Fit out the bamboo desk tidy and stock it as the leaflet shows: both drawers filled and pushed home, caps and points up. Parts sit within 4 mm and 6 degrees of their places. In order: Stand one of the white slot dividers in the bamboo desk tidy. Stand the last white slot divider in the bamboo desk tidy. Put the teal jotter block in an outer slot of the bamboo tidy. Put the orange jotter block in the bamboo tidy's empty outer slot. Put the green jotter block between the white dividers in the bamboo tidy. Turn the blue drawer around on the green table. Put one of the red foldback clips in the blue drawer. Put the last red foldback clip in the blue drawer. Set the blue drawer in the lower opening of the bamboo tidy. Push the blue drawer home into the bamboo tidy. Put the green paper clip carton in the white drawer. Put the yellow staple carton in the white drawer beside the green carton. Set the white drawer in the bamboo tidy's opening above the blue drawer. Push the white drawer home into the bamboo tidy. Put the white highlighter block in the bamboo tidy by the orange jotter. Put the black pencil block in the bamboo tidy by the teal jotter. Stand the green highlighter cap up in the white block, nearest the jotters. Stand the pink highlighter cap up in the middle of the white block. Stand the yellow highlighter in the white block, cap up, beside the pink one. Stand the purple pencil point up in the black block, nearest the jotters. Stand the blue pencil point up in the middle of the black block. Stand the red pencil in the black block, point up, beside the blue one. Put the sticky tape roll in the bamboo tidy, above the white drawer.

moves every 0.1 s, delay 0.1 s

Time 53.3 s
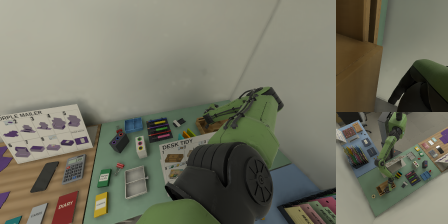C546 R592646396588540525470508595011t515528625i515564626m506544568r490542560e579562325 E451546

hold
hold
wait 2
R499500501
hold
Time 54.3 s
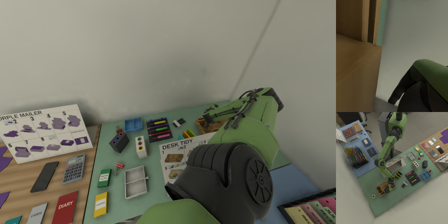C546 R592646397588540525470508595011t515528625i515564626m506544568r490542560e579562325 E451546

R499501499
R499504499e499503501
R500506500e499505501
R500505501
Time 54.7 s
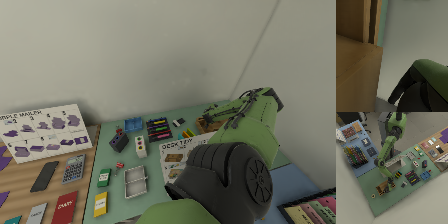C546 R591646396588540525470508595011t516528625i515564626m506544568r490542560e579563325 E451546

hold
hold
hold
hold
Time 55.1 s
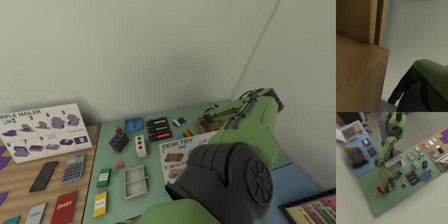C546 R591646396588540525470508595011t516528625i515564626m506544568r490542560e579563325 E451546

hold
R500503500e499501502
R500504500e499503502
R499503500t500506498
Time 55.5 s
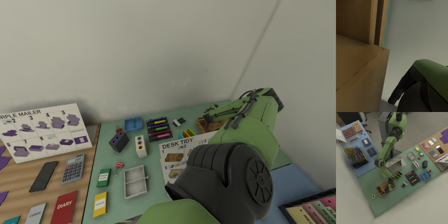C546 R592646397588540525470508595011t516528625i515564626m506544568r490542560e579562325 E451546

hold
hold
hold
R500500500t500505499i500495499
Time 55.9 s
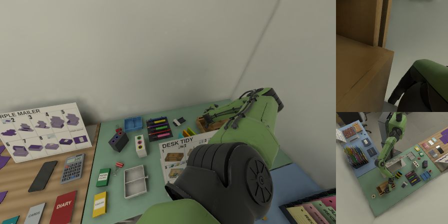C546 R591646396588540525470508595011t515528624i515564626m506544568r490542560e579563325 E451546

Rt500502500i500498500
Rt500499500i500501500
Rt500498500i500502500
Rt500497500i500503500
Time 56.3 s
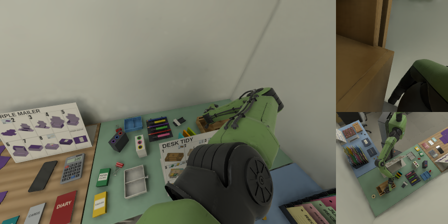C546 R591646396588540525470508595012t515527624i515565627m506544568r490542560e579563325 E451546

Rt501496500i500504500
Rt500495500i500507499m500500502r500499502
Rt500498500i500505499r500499504
Ri500502499m500500502r500499504
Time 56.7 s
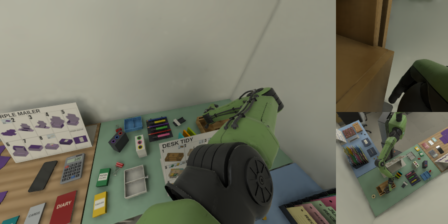C546 R591646396588540525470508595018t515524624i515568626m506544568r490542560e579563325 E451546

Rm500500502r500499503
Rm500500502r500500502
Rm500500502
Rm500500502r500500501
Rm500500502
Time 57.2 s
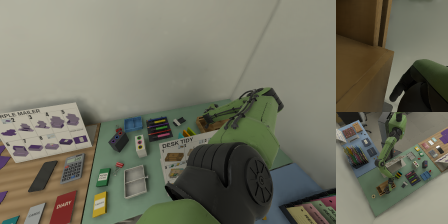C546 R591646397588540525470508595020t515522624i515571625m506544572r490540566e579563325 E451546

hold
Rm500500502
R500495500e499494501
R500488500e499486501
R500481499e499481501
R500480499e500479500
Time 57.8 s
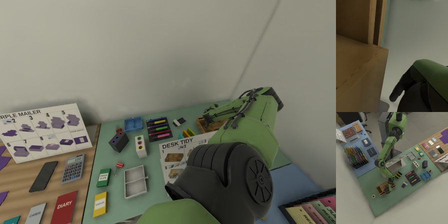C546 R591645397588540525469508595020t515522624i515571625m506544574r490540566e579562325 E451546

R500484499e500484500
Re500492500
R500499500
hold
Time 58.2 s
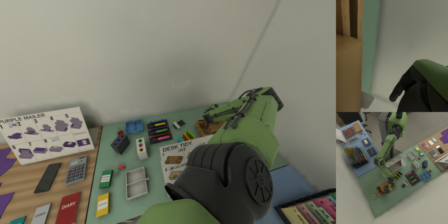C546 R592645396588540525470508595020t515522624i515571625m506544574r490540566e579562326 E451546

hold
hold
R489505504495494502500t500499500i500501500
R478511510490487504500
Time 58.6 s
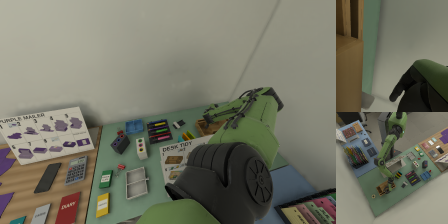C546 R591645396588539525470508595020t515522624i515571625m506544574r490540566e579562325 E451546

R464516513485479506500e496496504
R454519513482473507500e497497503
R448517510482469508500
R445513506483467508500
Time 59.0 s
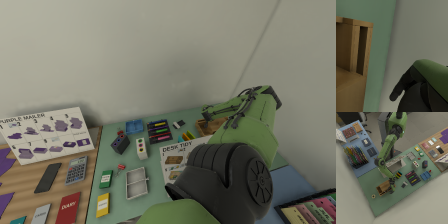C546 R577653402576552539443524579022t515521624i515572625m506544574r490540566e578561327 E451546

R444508501485467508500
R445503497486466509500
R447499492488466509500
R449495487490465510500
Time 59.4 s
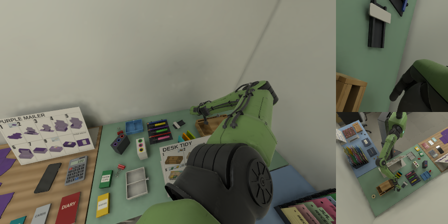C546 R555657403549569554414530541022t515521624i515572625m506544574r490540566e575558330 E451546

R451490482492465511500
R454485478493465511500
R458480475494465512500
R463477474495467512500
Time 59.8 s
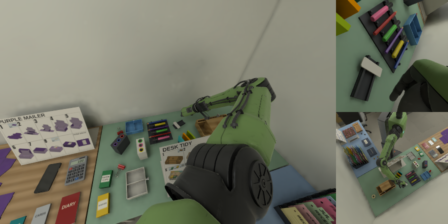C546 R528654396503582558403516481022t515521624i515572625m506544574r490540566e573556332 E451546

R473480478497474510500
R484486484498483507500
R493492492499492504500
hold
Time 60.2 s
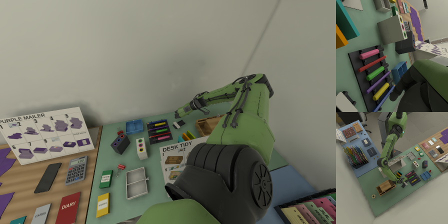C546 R516647387472582549415503447022t515521624i515572625m506544574r490540566e571554333 E451546

hold
R500500499500500500500
hold
R500505499e500505500
R500512500e500513500
